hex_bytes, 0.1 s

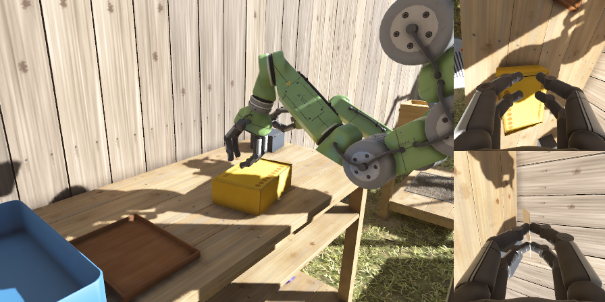R 181 314 1292, -79 31 53, -26 -95 17, 0, tips 18 -4 146, 18 7 146, -18 7 146, -18 -5 146. L 37 314 876, -29 94 18, -81 -34 49, 20, tips 19 18 146, 18 -18 147, -18 -18 147, -18 18 146. Base. Camera 480, 0 32 95, 100 0 0

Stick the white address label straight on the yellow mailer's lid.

93D80E7EE810819800FFF800800800800800800800800800800800800800800800800800800D5E800800800800800800800800800800800800800800800
